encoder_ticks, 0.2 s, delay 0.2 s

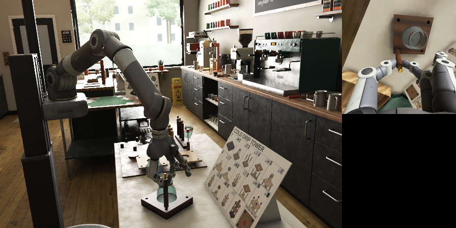R joints 56 60 -11 70 2 60 -115, 391 -595 932, 6 3 -100, 90 44 7, 10, tips 0 -18 175, 30 101 174, 0 16 177, -30 95 176. Torso joints 885. Base. Camera 119 -1527 1427, 30 92 -25, 95 -32 -4
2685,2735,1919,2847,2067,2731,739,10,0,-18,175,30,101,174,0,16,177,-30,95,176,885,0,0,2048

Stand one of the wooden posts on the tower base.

2686,2744,1922,2845,2070,2721,741,0,0,9,161,30,107,170,0,-26,152,-30,95,177,885,0,0,2048
